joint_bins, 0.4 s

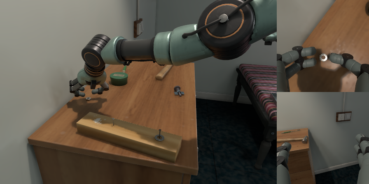R joints 1 25 91 103 -32 11, 624 -257 1109, 85 53 -7, 53 -85 1, 126, tips 0 -75 146, 12 74 147, -12 74 147. L joints 35 38 36 -125 50 -147, 640 606 977, 60 0 -80, -21 -96 -16, 23, tips 0 21 130, 12 -20 131, -12 -19 130. Torso joints 881. Camera -17 803 1311, 76 -48 -44, -53 -85 1

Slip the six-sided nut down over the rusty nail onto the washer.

128 128 128 128 128 128 255 128 128 128 128 128 128 128 128 128 139 126 108 134 127 107 46 128 128 128 128 128 128 128 128 128 128
